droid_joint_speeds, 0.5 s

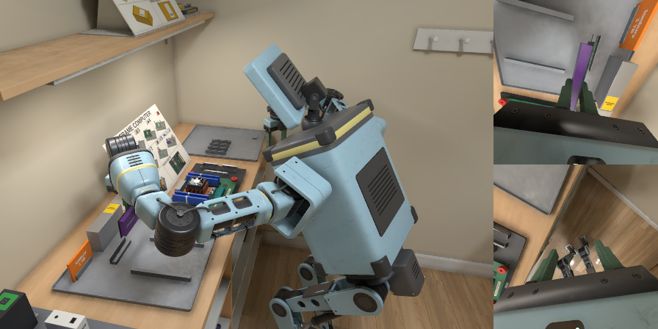R joints 128 53 -78 126 -78 101 -86, 410 -221 113, 0 0 -100, -33 -94 0, 70. L joints 145 77 -95 96 -84 106 -43, 465 498 145, 0 1 -100, 89 46 0, 15. Torso joints 318. Base. Camera -310 963 786, 52 -70 -50, -80 -60 2

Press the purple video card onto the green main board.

[0.00, 0.00, 0.00, 0.00, 0.00, 0.00, 0.00, 0.37, 0.05, -0.23, 0.05, 0.61, 0.28, -0.09, 0.83, 1.00, -0.001, 0.000, 0.000, 0.000]
